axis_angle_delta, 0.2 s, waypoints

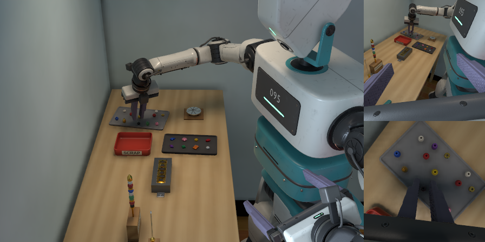R 366 -597 863, 4 -35 -94, -99 -11 0, 20. L 279 258 1180, -6 -95 -32, -96 -4 29, 128. Base. Camera 677 799 1780, -28 -79 -55, -94 34 -1

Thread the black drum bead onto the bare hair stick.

right position: 0.1 0.0 -1.4; rotation: -0.95 0.08 0.30 0.4
left position: 0.0 0.0 0.0
base: 0.0 0.0 -0.1
